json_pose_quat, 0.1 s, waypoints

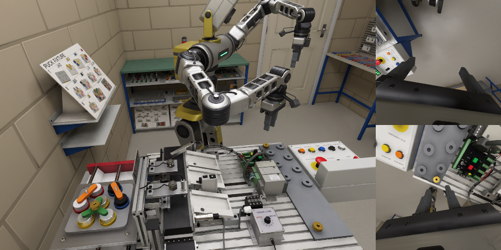R 394 -161 1008, 0 -1 -100, -26 -96 1, 34. L 397 245 1162, 0 0 -100, 0 100 0, 110. Base. Camera 512 -958 1485, -46 71 -53, 85 52 -4
{"right": {"position": [0.394, -0.161, 1.008], "rotation": [0.005, 0.991, -0.133, -0.001], "gripper": 0.034}, "left": {"position": [0.397, 0.245, 1.162], "rotation": [0.000, 0.000, 1.000, 0.000], "gripper": 0.110}, "base": [0.000, 0.000, 0.000]}

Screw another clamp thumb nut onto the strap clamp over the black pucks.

{"right": {"position": [0.395, -0.154, 0.944], "rotation": [0.002, 0.991, -0.131, 0.000]}, "left": {"position": [0.397, 0.243, 1.162]}}
